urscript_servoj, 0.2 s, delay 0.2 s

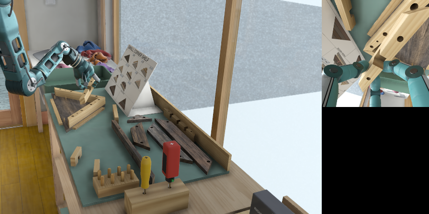R joints -48 8 105 -37 -78 -84, 436 321 170, 33 48 -81, -80 61 4, 22, tips 0 -21 152, 16 9 151, -15 9 151. Torso joints 811. Base. Camera 116 -1229 725, 38 84 -39, 92 -39 4
servoj([-0.8455, 0.1379, 1.8255, -0.6387, -1.3608, -1.4637])
rq_move(218)
set_thumb([0.000, -0.021, 0.152])
set_index([0.016, 0.009, 0.151])
set_middle([-0.015, 0.009, 0.151])
set_torso([0.811])
set_base([0.000, 0.000, 0.0000])

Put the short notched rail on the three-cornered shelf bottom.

servoj([-0.9306, 0.4083, 1.3823, -0.5723, -1.2415, -1.8369])
rq_move(243)
set_thumb([0.000, -0.011, 0.147])
set_index([0.013, 0.001, 0.149])
set_middle([-0.012, 0.002, 0.148])
set_base([0.000, 0.000, 0.0001])
